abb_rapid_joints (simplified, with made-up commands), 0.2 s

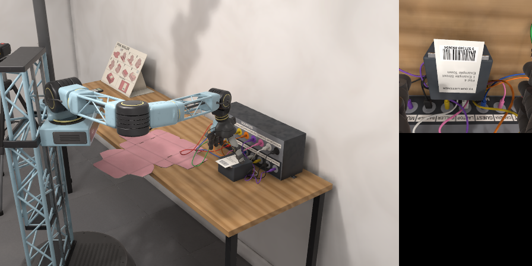R joints 53 84 84 105 -87 69 -73, 760 7 125, 17 17 -97, -57 82 4, 152, tips 0 -92 176, 30 90 178, 0 90 178, -30 90 178. Torso joints 558. Base. Camera 612 -1929 1112, 1 91 -42, 100 -1 0
MoveAbsJ [52.9,83.8,84.2,105.1,-87.4,69.0,-72.6], v10, fine, tool0;
g_MoveTo 152.3;
Set_thumb [0.0,-92.4,175.7];
Set_index [30.3,90.2,177.8];
Set_middle [0.0,90.2,177.8];
Set_ring [-30.3,89.7,178.0];
Set_torso [558.5];
Set_base [0.0,0.0,0.0];

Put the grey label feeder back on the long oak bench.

MoveAbsJ [57.1,82.9,86.5,112.2,-89.6,67.2,-68.8], v200, fine, tool0;
Set_thumb [0.0,-93.0,175.4];
Set_index [30.3,89.7,178.0];
Set_middle [0.0,90.8,177.8];
Set_ring [-30.3,90.6,178.0];
Set_torso [561.1];
